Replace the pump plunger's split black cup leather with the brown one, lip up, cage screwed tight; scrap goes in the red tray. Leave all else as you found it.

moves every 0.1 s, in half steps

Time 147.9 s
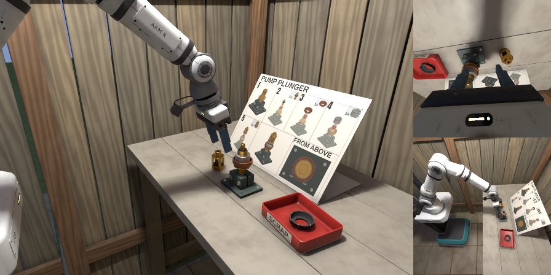C523 R510585434523597512453500588063e429475391

R481522587487484524500
R489532584486486522500
R498540575486490522500
R506542554488494517500
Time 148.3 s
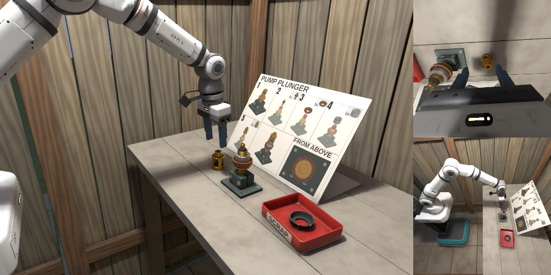C523 R508591451506600503445500583063e436489404

R509536531493496511500
R507520511496498504500
hold
hold
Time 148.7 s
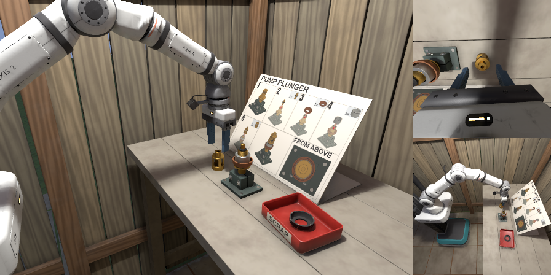C523 R509596455500600499443501582063e440496408

hold
R502524500502500500491
R502550502
R500566500
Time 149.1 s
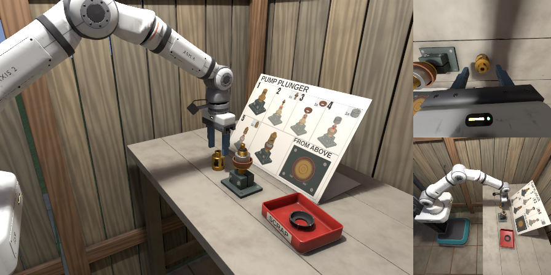C523 R509601455500600500443500582058e442499409

R500564500
R498552500
R500538500
R500520500
